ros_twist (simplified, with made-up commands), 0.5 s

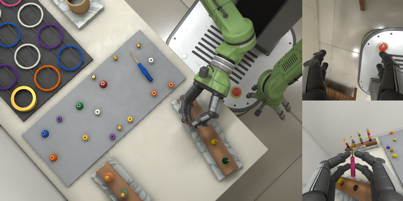R 428 45 910, 98 12 -19, 3 -92 -39, 8, tips 18 -12 147, 18 12 147, -18 13 147, -18 -13 147. L 140 239 393, -2 20 -98, 0 -98 -20, 126, tips 18 74 147, 18 -74 147, -18 -74 147, -18 74 147. Base. Camera 589 38 2146, -11 -9 -99, -59 81 0

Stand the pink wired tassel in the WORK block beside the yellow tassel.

right_twist: {linear: {x: -0.054, y: 0.045, z: -0.022}, angular: {x: -0.67, y: -0.40, z: 0.05}}
right_gripper: {position: 0.008}
right_thumb: {thumb_x: 0.000, thumb_y: 0.000, thumb_z: 0.000}
right_index: {index_x: 0.000, index_y: 0.000, index_z: 0.000}
right_middle: {middle_x: 0.000, middle_y: -0.002, middle_z: -0.001}
right_ring: {ring_x: 0.000, ring_y: 0.002, ring_z: -0.001}
left_twist: {linear: {x: 0.000, y: 0.000, z: 0.000}, angular: {x: 0.00, y: 0.00, z: 0.00}}
left_gripper: {position: 0.126}
left_thumb: {thumb_x: 0.000, thumb_y: 0.000, thumb_z: 0.000}
left_index: {index_x: 0.000, index_y: 0.000, index_z: 0.000}
left_middle: {middle_x: 0.000, middle_y: 0.000, middle_z: 0.000}
left_ring: {ring_x: 0.000, ring_y: 0.000, ring_z: 0.000}
cmd_vel: {linear: {x: 0.000, y: 0.000}, angular: {z: 0.000}}
